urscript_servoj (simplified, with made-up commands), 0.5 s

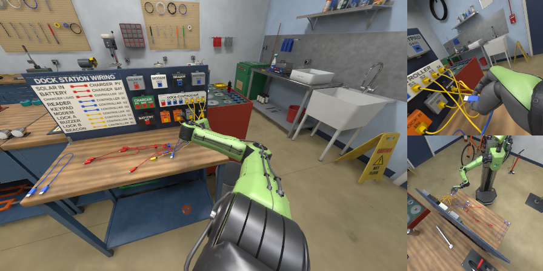R joints 5 67 102 -94 149, 467 -647 154, 67 -54 -51, -59 -80 6, 2, tips 13 36 123, 17 61 125, 6 45 62, -10 43 55. Torso joints 664. Base. Head -60 36. Camera 94 -77 556, 41 -70 -58, -86 -50 0
servoj([0.0811, 1.1748, 1.7864, -1.6354, 2.5974])
rq_move(250)
set_thumb([0.013, 0.036, 0.123])
set_index([0.017, 0.061, 0.125])
set_middle([0.006, 0.045, 0.062])
set_ring([-0.010, 0.043, 0.055])
set_torso([0.664])
set_base([0.000, 0.000, 0.0000])
set_head([-1.0440, 0.6200])

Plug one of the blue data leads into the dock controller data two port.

servoj([0.1528, 1.1967, 1.8229, -1.8063, 2.4948])
rq_move(255)
set_thumb([0.017, 0.047, 0.120])
set_index([0.018, 0.050, 0.121])
set_middle([0.006, 0.045, 0.063])
set_ring([-0.010, 0.043, 0.056])
set_base([0.000, 0.000, 0.0003])
